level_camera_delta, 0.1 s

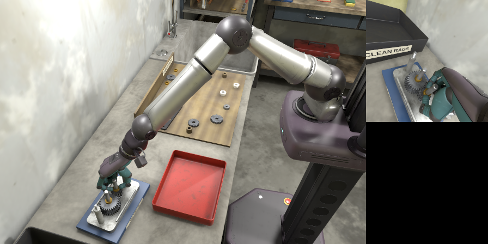R -199 771 514, 4 99 -16, -97 0 -24, 7, tips 17 30 106, 18 61 108, 6 43 67, -10 41 60, -21 40 54. Base. Camera 1697, 1 68 73, 100 -1 0

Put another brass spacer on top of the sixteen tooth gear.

R500503500500500500497t500501499i501496498m500500500r500500500l500500500 B500500500
